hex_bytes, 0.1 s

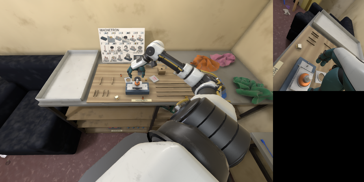R 2 508 507, 0 100 -1, -100 0 1, 64, tips 15 7 124, 23 87 125, 6 87 125, -10 40 66, -22 40 59. Base. Head -41 53. Camera 677, 0 80 60, 100 0 0

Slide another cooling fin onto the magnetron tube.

7C582E7A98007FB8B754A800800800800800800800800800800800800800800800800800800800800
